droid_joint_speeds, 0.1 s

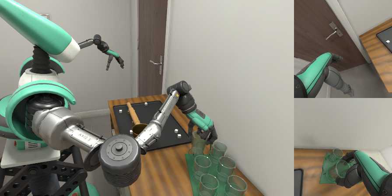R joints 86 64 -65 101 48 -98 79, 574 -383 941, 0 0 -100, 63 -78 0, 49, tips 15 13 124, 24 78 125, 6 76 125, -10 42 56, -22 41 51. L joints 74 88 -41 109 81 -76 25, 504 416 1022, 0 0 -100, -100 -7 0, 96, tips 15 12 123, 21 -104 125, 4 -107 126, -13 -107 122, -28 -103 103. Torso joints 184. Base. Camera 117 -775 1387, 43 79 -44, 88 -47 2

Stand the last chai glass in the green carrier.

[-0.19, 0.05, -0.05, 0.03, -0.08, 0.18, 0.10, 0.65, 0.000, 0.000, 0.000, 0.000, 0.000, 0.000, 0.000, 0.000, 0.000, 0.000, 0.000, 0.000, 0.000, 0.000, 0.000, 0.00, 0.00, 0.00, 0.00, 0.00, 0.00, 0.00, 0.00, 0.000, 0.000, 0.000, 0.000, 0.000, 0.000, 0.000, 0.000, 0.000, 0.000, 0.000, 0.000, 0.000, 0.000, 0.000, 0.000, 0.000, 0.000, 0.00]
